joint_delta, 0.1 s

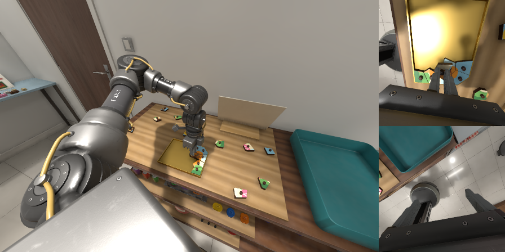R joints -17 138 27 111 -73 43 136, 421 -426 321, 0 0 -100, 0 -100 0, 110. L joints 109 46 -115 126 -73 4 88, 430 301 75, 0 0 -100, 98 17 0, 10. Torso joints 660. Base. Head 41 39. Camera 115 55 566, 59 50 -64, 65 -76 0

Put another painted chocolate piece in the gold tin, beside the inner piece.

R499499500501501499500500 L503490494523505496626497 B500500500
